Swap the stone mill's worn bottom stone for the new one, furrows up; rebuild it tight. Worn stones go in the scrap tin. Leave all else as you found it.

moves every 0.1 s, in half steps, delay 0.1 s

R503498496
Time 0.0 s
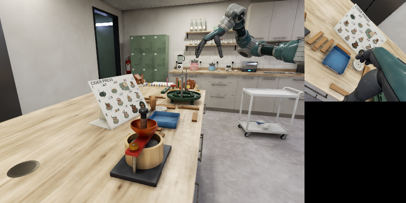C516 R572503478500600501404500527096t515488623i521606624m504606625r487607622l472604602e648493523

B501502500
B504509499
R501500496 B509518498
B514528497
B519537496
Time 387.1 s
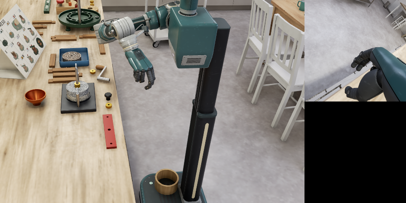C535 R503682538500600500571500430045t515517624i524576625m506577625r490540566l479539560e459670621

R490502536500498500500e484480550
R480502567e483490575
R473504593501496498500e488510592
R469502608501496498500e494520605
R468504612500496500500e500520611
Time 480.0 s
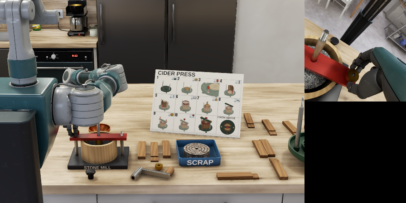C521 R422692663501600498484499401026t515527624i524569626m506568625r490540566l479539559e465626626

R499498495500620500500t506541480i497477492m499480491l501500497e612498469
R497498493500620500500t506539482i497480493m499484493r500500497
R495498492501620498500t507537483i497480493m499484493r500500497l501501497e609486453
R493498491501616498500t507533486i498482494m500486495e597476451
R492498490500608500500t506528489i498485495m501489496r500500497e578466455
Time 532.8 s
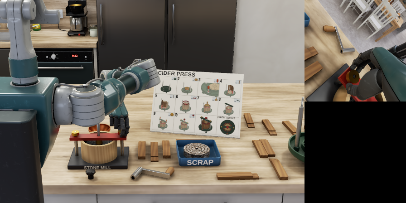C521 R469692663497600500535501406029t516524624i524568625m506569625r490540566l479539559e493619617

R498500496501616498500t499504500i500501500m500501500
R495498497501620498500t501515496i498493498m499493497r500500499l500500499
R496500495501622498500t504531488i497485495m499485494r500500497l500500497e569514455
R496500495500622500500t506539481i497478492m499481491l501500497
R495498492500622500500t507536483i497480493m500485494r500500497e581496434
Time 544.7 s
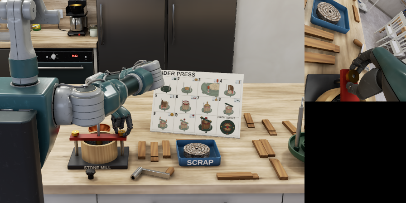C521 R469693663498600498589501454027t516526624i525569625m505568625r490543556l478541551e497619615

Rt500491500i499508500m500507500r500498503l500500503
Ri499506500m501506500r500497504l500499503
Rt500495500r500499505l501498506
Rr500499503l500499504
Rl500500503
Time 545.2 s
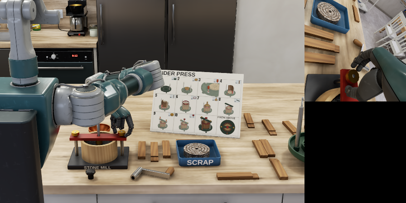C521 R469693663498600498589501454042t515518624i524576625m506575625r490541561l478540555e497619615

Rr500500502l500500502
Rr500500502
Rr500500502
Rr500500502l501500501
R499500497500468500500r500500502
R499500497499424502500r500500502e519466488
R499498497499394502500l500499501
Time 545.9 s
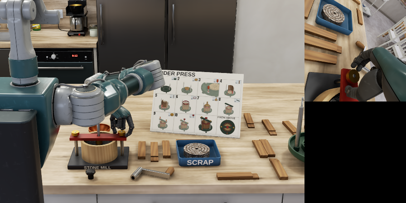C521 R469693663498600498594501467042t515518624i524576625m506575625r490541565l479540559e498619615

R499498497499386502500e545458467
R498500496501384503500
R498500496501384503500
R498500496501386503500e567484438
R498500496500386500500
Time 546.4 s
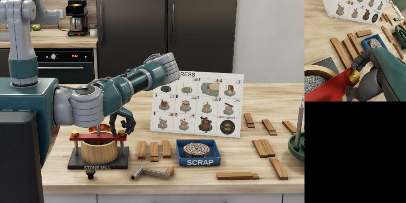C521 R469693663500600497578502562042t515518624i524576625m506575625r490540566l478539560e510610606

R495498497501384503500e570510421
R495500497501384503500
R498500499501394503500
R498498499501408503500
R497500498500418504500e518488469
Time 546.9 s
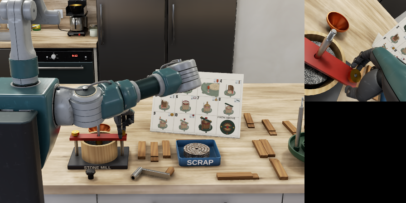C521 R469693662503600498492502600042t515518624i524576625m506575625r490540566l478539560e525611588

R498498499501428503500
R498498499501438503500
R497498498501444503500
R496498495500444500500e504524498
R496498495500440500500i501494499e507550497
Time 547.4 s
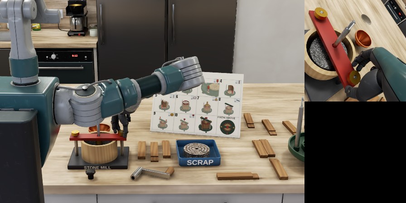C521 R469693663503600501439501580044t515518624i523579626m506575625r490540566l478539560e527608584

R499498495499434502500i500498500
R499498497501428503500
R497498498501420503500
R497498498502404501500
R497496498501390503500
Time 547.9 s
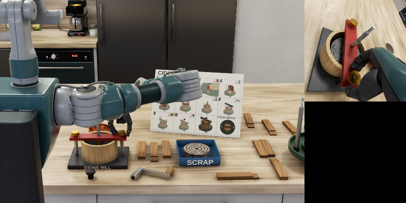C521 R470693663502600502405502530042t515518624i524575625m506575625r490540566l478539560e527618586

R498496499501384503500e439524580
R500498500501382503500
R500496500502382501500e420506580
R501498498500384500500
R501498498501384498500e416496567
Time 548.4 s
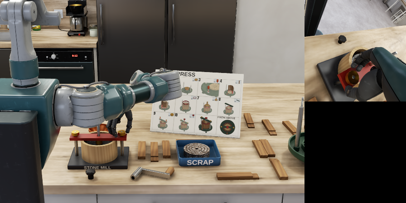C521 R469692663498600503424500436042t515518624i524575625m506575625r490540566l478539560e512624604

R501500498501400498500
R500498500501440498500
hold
R502498497
hold
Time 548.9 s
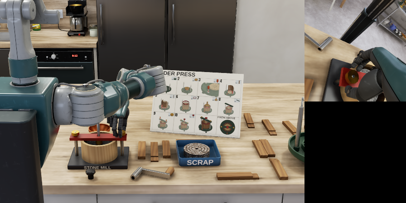C521 R469693663497600502470501405042t515518624i524575625m506575625r490540566l478539560e500623613

hold
hold
hold
R498500499
hold
R497500498
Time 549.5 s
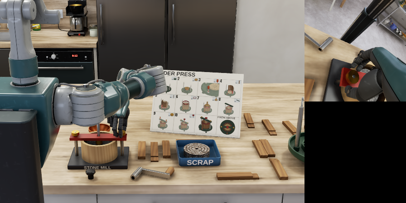C521 R470693663497600502470501405042t515518624i524575625m506575625r490540566l478539560e500623613

R497498498
hold
Rt500501500i500498500m500499500
Rt500507500i500493500m500493500
Rt500508500i500492500m500492500
Rt500509499i500496499m500496499l501500499
Rt500499500i500499500m500500501l501500500
Rt499499500i500496500m500496500
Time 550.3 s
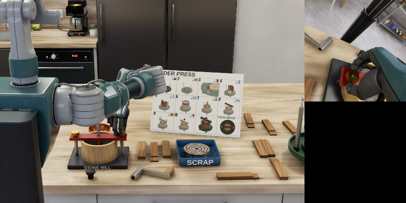C521 R469693663497600502470501405028t516525624i524568625m506568625r490540566l479539560e499623614

Rt499498501i500496501m500496501
Rt500503500i500499500m500498500
Rt502521494i499491497m500492496r500500498l500501498
Rt504536485i497483493m499485492r500500497l500500497
Rt503529489i498485495m499487494
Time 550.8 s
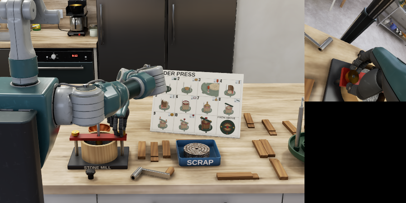C521 R469693663497600502470501405025t515526624i524566625m506566625r490540565l479539559e499623614

Rt502528490i498484495m500485494r500500497l501500497
Rt503529489r500500497
Rt502528489l501501498
Rt502525491i497487496m499487495r500500497l500500498
Rt501524492m499488495l500500498
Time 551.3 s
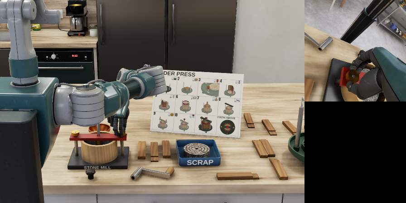C521 R469693663498600502470501405022t516528624i525565625m507566625r490540560l479540555e499623614

Rt501522493i498488497m499488496r500501497l500500498
R497498498500516500500t501520494i499489497m499489497l500501498
R497498498501558498500m499490496
R496500495501596498500t501519494i498490497r499501499l500501499e558500458
R496500495501614498500t501517495i498491497m500491496l500501499
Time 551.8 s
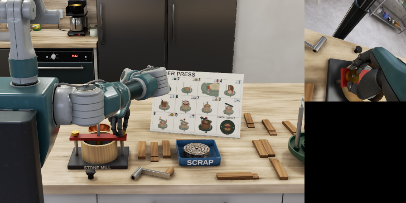C521 R470693663499600503439502421023t515527624i524565625m506566625r490541557l479540552e506623609

R495500497500616500500r500501499
R493500496500618500500t503519494i498491497r500501499l500501499e576496427
R493500496500618500500t504523493i498490497m500490496e570486425
R492500498498618499500t506526492i498490497m499488496r500501499e560478426
R494500499500610500500t508528490i498490497m499487495e546476434
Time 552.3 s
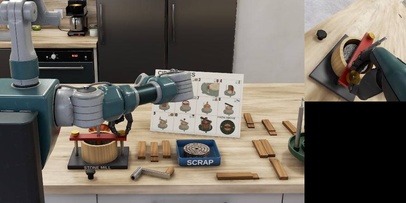C521 R470693663502600502400502500023t510527624i524563624m507566624r490542556l478542551e521621595

R494500499501594498500t511528490
R496502500501578498500t513526492i498492498m499488496e517468471
R496502500499572497500t515524493i498493498
R497502501499568497500t516522494i498495499m500490497
R498502499501564498500t517518495i498496498m500492497e502488492
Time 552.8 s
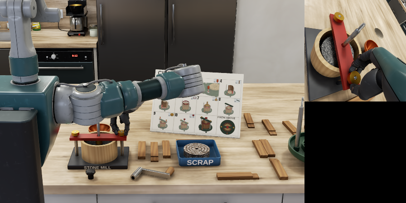C521 R469692663503600501426502568021t506527623i524562625m505565625r490543556l478542551e528613584

R496502495500562500500t516515497i498496499m500495499e507512488
R494500494499564497500t515511498i499497499m500497499
R495500497499570497500m500495498
R497500498500578496500t514511498
R500502500502586497500t506513496i499496498m499490496
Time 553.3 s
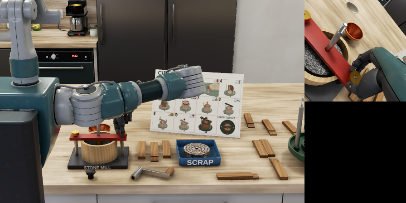C521 R468692663502600499479502598020t520530624i523562625m506568626r490543556l478542551e528615584

R504502500500600496500t500516495i498493498m499485494
R509500501499612497500t499517494i499493498m499482493
R510500499498618496500t498520493i499493498m499480492e445512577
R512500495499620495500t496515494i499494498m500484494e435508578
R512500491499622495500m499484495e430510575
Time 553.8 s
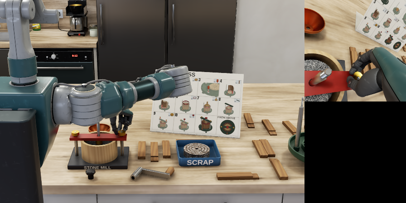C521 R467692665499600498565502576003t522542620i522555622m507567625r490543556l478542551e517618599

R511500486497622493500t496505498i500499500m499487496
R511498481494622494500t495499501i501503502m498490497
R509500477493620496500t496497501i501505502m498491497e436524548
R506502478495620497500t495497501i501507502m499491497e436496546
R503502476495610497500t496497501i501510503m499491497r500500501l500500501e438474542
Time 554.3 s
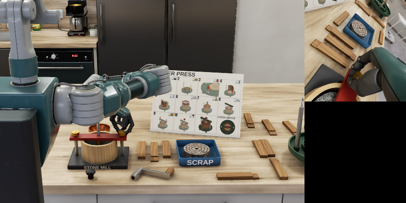C521 R468692666497600500600503494009t519537622i523551622m508571627r490543556l478542551e504622610

R499500474494572499500t497496501m498491497r500499502l501499502e459480527
Rt497499500i500507502m499493498r500499503l501499503
Rt498498500r500499503l501499503
Rm499494498r500499503l500499503
Rt499499500i500506502m499496499l500499501
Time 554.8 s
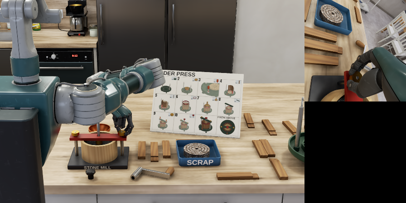C521 R470692665498600500589502454016t516531624i524554623m507570627r490542559l479541554e497617615

R492500479t500501500i500502501m500499500r500500499l500500499
Rt501500500i500501500m500501500
Rt500499500i500502500m500501500
Rt500498500i500503500m500501500
Rt500497500i500503500m500502499
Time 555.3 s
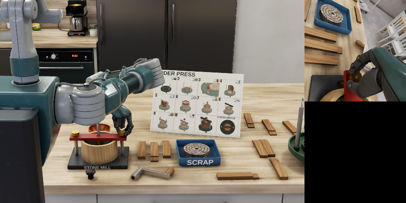C521 R470692665498600500589502454019t517530624i525555623m507572627r490541559l478540553e497617615

Rt500494500i499511501m500505499r500500501l500500501
Rt499490500i500520502m499508498r500500503l500499503
Ri499524503m499505499r500500504l500499504
Ri496526502m499500499l501499504
Ri497511501m500497500
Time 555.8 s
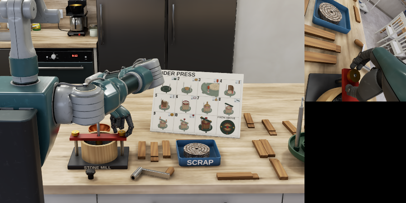C521 R469693663498600499589502454043t516520624i525576625m506579625r490541562l478539557e497618615

Rt500499501i499499500r500500502
Ri501493500l500500502
Ri501494500r499500502
Rl500500501
Rr500499501
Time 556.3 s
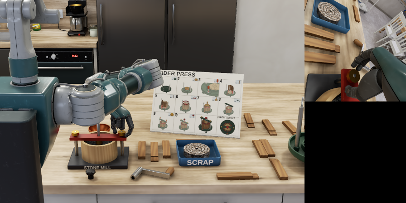C521 R469693663497600498589501454043t515518625i524576625m507576625r490541565l479539560e496618616

hold
Rr500499501
hold
R498500499500470500500
R499500497500422500500
R498498496502388501500e542466472
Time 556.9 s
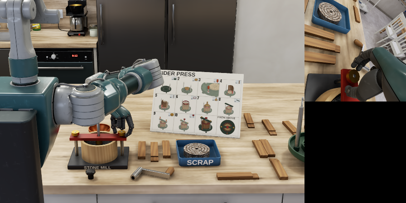C521 R469693663498600498591501460043t515518625i524576625m507576625r490540566l479539560e497618615

R499498495501376503500
R498498496499376502500
R498500496499376502500e567482442
R497502498499376502500
R495500497501374503500e572488422
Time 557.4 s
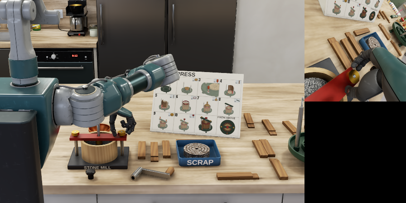C521 R469693663500600497581502559043t515518625i524576625m507576625r490540566l479539560e511611605

R495500497501378503500
R495498497501384503500e555496428
R498500499501398503500
R498498499501420503500e516476470
R498500499500440504500
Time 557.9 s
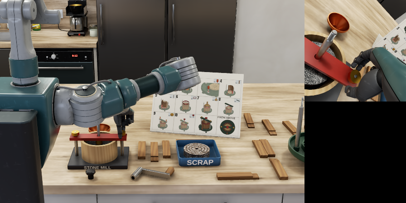C521 R469693663504600499484502599043t515518625i524576625m507576625r490540566l479539560e526607586

R497498501501448503500
R501500498499450502500
R499498497500450500500e501498498
R498498496500450500500e508524495
R494498494501448503500i501496500e516554489
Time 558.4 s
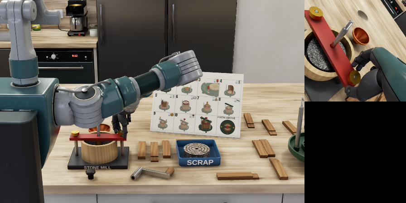C521 R470693663503600500446502584044t515518625i523579625m507576625r490540566l479539560e526604586

R496498495501446503500e512560491
R498498496502446501500i500499500e507558497
R496496500502436501500
R497496498500420500500i500501500
R498498499502406501500
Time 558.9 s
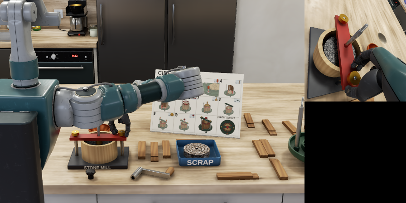C521 R470692663502600502410501544042t515518625i524575625m507576625r490540566l479539560e527618587

R498498499501394503500e457564556
R501498498501382503500
R502500497500374500500
R500496500502378501500e416506587
R497496498500418500500
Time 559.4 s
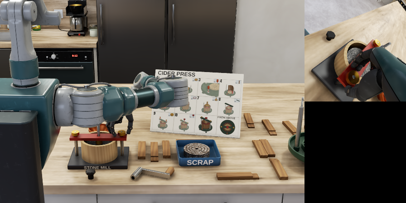C521 R470693663499600503413501450043t515518625i524576625m507576625r490540566l479539560e512628604

R498496499499464497500
hold
R502500497501500498500
R499500497
hold
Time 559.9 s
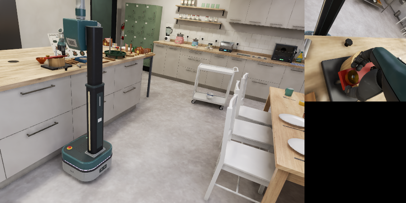C523 R284612776497600500529501404043t515518625i524576625m507576625r490540566l479539560e352547784

Rt500503500i500498500m500498500
Rt500509500i500492500m500492500
Rt500505500i500494500m500494500
Rt500512497i499494499m500494498r500500499l500500499
Rt502527491i498488496m499488495r500500497l500500497
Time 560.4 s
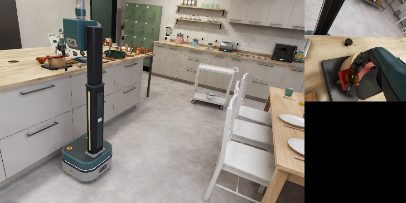C523 R284613776497600500529501404031t515524625i524570625m507570625r490540566l479539560e352547784

Rt504540482i497481494m499482492l501500497
Rt506542479i498480493m499482493r500500497
Rt506541479i498479493m499482493r500500497l501501497
Rt507541479i498479493
Rt507540480i497480493m500483493r500500497
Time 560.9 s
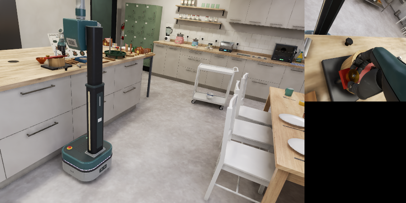C523 R284613776497600500529501404021t514529623i524566624m506565623r490540562l479539556e352547784

Rt506536483i497482494m500486494r500501497l500500498
Rt506532486i497485495m500488495l500500498
Rt505527490i498488497m500491497r500501497l500501498
R502498494500504500500t504523492i498490497m500493497l500501498
R502498494500544500500t504521493i499491497m500494497r500501498
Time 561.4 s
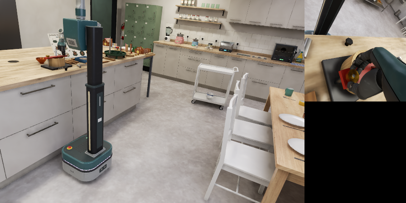C523 R284613776497600500529501404022t514529624i523566625m506565624r490541558l479540553e352547784

R504500494502590498500t504519494i499491498m500494498r500501499l500501499
R504500494502620500500t505521494e609496529
R502500492502626500500t510525491i498490497m499489496r500502499
R496500494500618500500i498492498m499487496e593478516
R492500494500606500500t513523492i498494498m499486495
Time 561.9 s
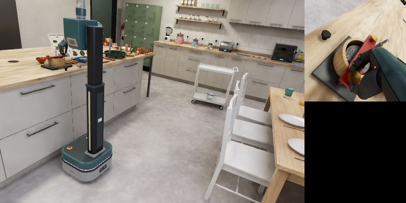C523 R285612776499600503458502409022t508529623i524563624m507569625r490542556l478542551e371546789

R492500496502596500500t517523493m499486495e558472505
R494500498502584500500
R500502494500576500500t519521493m499491496
R504502492502572500500t520521494m500494498
R505502486502570498500t519518494i497491497m500499500
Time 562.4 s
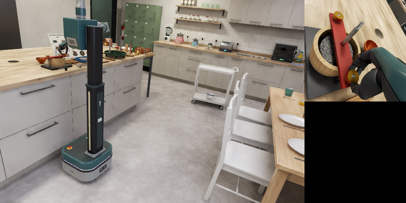C523 R283612777500600503406501466018t507530623i524565625m505562623r490543556l478542551e384540791

R505500482502572498500t518516495i497490497
R503500482502574498500t518515496
R501500488502580500500m500496499
R498502492502592498500t518520493i498488496m500493497
R498502494502604498500t520522493i497487496m500491497
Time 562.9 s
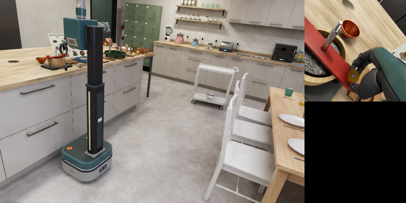C523 R284612777502600502404501527021t507530623i524567625m505566624r490543556l478542551e384540791

R497500488502616498500t519520493m500495498
R493498486504622498500t509519494i499488497m501494499e395520485
R491496486504626498500t509517495m501497500e385520477
R488496491504628498500t509514496i500489498m500498500e391520471
R490496492504628498500t512509499i499492499m500499500e400522465
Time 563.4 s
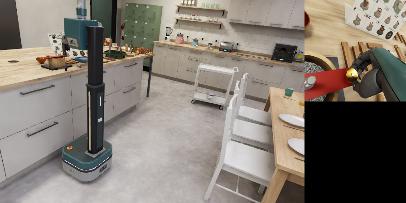C523 R285613777503600499470502595011t503537621i524565625m506560623r490543556l478542551e364545788

R492494490502626498500t514502501i499496499m500501500e406494463
R492494490502626498500t515496503i499499500m500502501e408456462
R490496492502624496500t514492505i499495499m500500501e416436460
R486496493502588498500t512487507i499497500r499499501l501500501e441456469
R484496495500542500500t511484508m500499501r500499503l501499502e473482485
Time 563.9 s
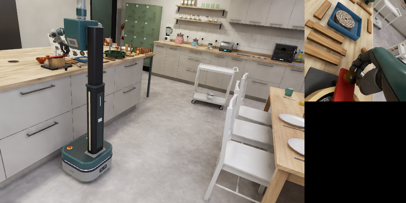C523 R286613776501600497571502571000t504551616i524563625m506562624r490543556l478542551e342540779

Rm500499500r500498504l501499503e490496496
Rm500498500r500499504l500499503
Rt506483508i500498500r500500502l500500502
Rt507480508i500501500m500501500r500500502l500500502
Rt507472508i501507500m500507500r500498503l501498503
